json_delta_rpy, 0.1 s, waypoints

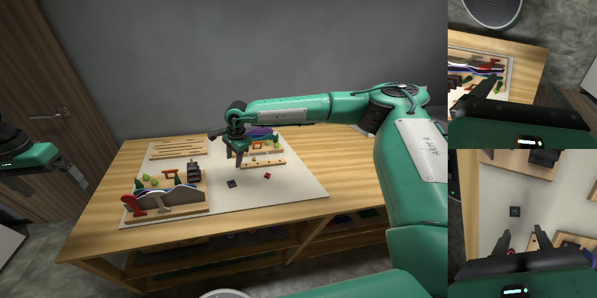R 582 -126 136, 0 1 -100, 92 40 0, 53. L 432 364 255, 0 0 -100, 0 100 0, 110. Base. Head -9 39. Camera 139 -13 567, 76 -12 -63, -16 -99 0

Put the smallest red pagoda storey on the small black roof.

{"right": {"position": {"x": -6.4, "y": -95.1, "z": -31.1}, "rotation": {"roll": -0.3, "pitch": 0.1, "yaw": 12.5}}, "left": {"position": {"x": -0.3, "y": 0.6, "z": -0.4}, "rotation": {"roll": 0.2, "pitch": 0.2, "yaw": 0.0}}, "base": {"forward": -0.3, "left": 0.2, "turn_left": 0.0}, "head": {"pan": -0.8, "tilt": 0.0}}
